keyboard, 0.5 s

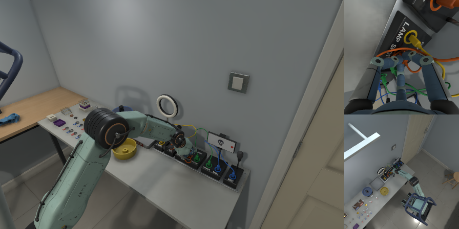R 86 750 764, 33 85 40, 46 -52 72, 3, tips 0 -4 142, 12 2 145, -11 4 144. Base. Camera 818, 0 54 84, 100 1 0

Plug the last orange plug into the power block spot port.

> d1 f3 w1 k12 j8 x3
